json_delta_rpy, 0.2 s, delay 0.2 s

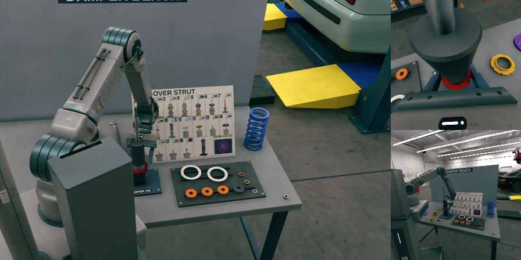R 231 -311 96, -51 48 -71, 68 73 0, 69. Base. Camera -647 177 1053, 60 -51 -62, -61 -79 6

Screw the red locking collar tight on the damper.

{"arm": {"position": {"x": 0.0, "y": -0.3, "z": 0.0}, "rotation": {"roll": 0.0, "pitch": 0.0, "yaw": -15.4}, "grip": 0.54}}
